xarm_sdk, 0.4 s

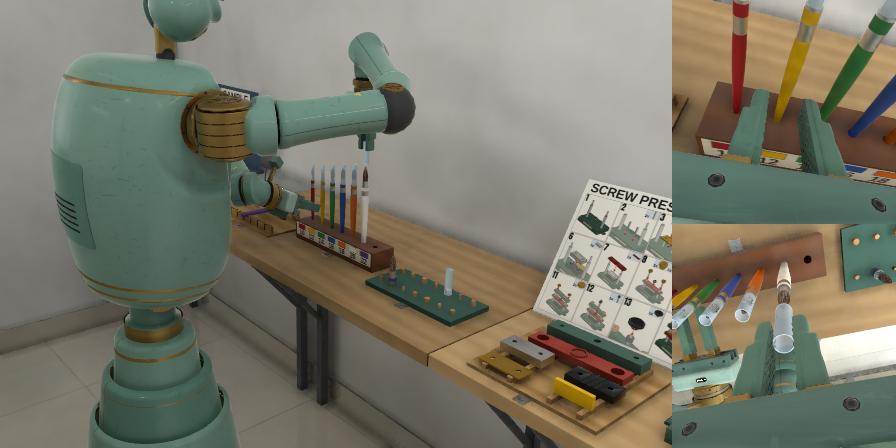R 508 -106 294, 0 0 -100, 1 -100 0, 15. L 473 64 107, 93 1 -37, 1 -100 0, 25. Base. Camera -523 -1304 647, 58 74 -33, 79 -62 1
right.set_servo_cartesian([508.3, -106.0, 293.6, -179.8, -0.1, 0.6])
right.set_gripper_position(114)
left.set_servo_cartesian([472.7, 63.8, 106.5, 179.9, -68.3, 0.6])
left.set_gripper_position(192)
base.move(0.0, 0.0, 0.0)

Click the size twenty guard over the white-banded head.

right.set_servo_cartesian([508.4, -105.4, 281.9, -179.9, -0.2, 0.6])
right.set_gripper_position(1)
left.set_servo_cartesian([472.8, 64.0, 106.5, 180.1, -68.3, 0.4])
